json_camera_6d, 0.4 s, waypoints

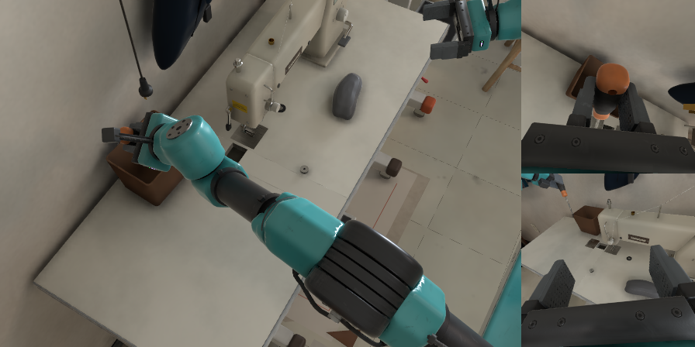R 352 -291 1176, -98 10 17, 0 -88 48, 94. L -233 -64 1092, -64 -10 76, 27 -96 10, 31. Camera 1203, -1 -52 -85
{"right": {"position": [0.352, -0.291, 1.176], "rotation": [-0.201, -0.467, -0.861, -0.004, -0.879, 0.478], "gripper": 0.094}, "left": {"position": [-0.233, -0.064, 1.092], "rotation": [-0.720, -0.271, -0.639, 0.272, -0.957, 0.100], "gripper": 0.031}}

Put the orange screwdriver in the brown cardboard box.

{"right": {"position": [0.352, -0.291, 1.176], "rotation": [-0.201, -0.467, -0.861, -0.005, -0.879, 0.477], "gripper": 0.094}, "left": {"position": [-0.267, -0.068, 1.088], "rotation": [-0.723, -0.265, -0.638, 0.264, -0.959, 0.099], "gripper": 0.000}}
